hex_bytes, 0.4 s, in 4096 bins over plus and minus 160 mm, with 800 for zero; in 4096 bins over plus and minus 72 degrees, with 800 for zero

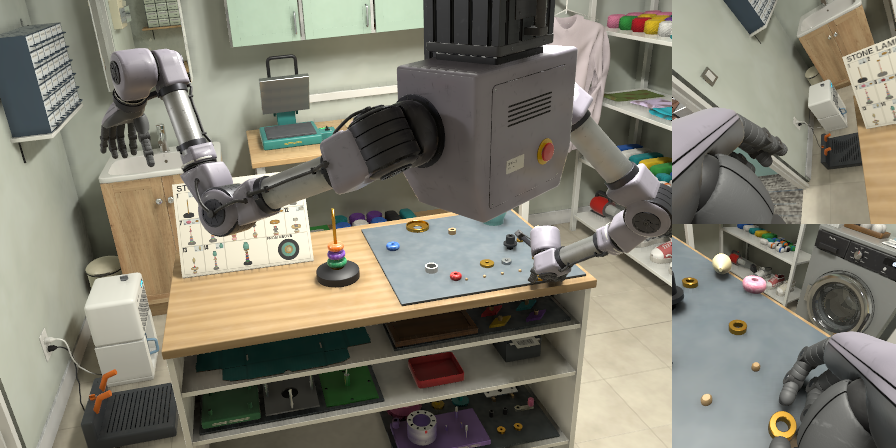R 514 892 1519, -24 93 28, 83 5 55, 14, tips 16 26 108, 23 68 109, 5 44 75, -11 40 67, -27 38 60. L -455 366 1257, 0 100 0, 64 0 -77, 96, tips 15 12 123, 26 -105 124, 5 -106 125, -16 -106 122, -40 -102 103. Base. Camera 901, -3 41 91, 100 8 0

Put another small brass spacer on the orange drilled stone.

7FA80781C800800800DF98007BB8007FA7C3800800800800800800800800800800800800800800800800000800800800800800800800800800800800800800800800800800800
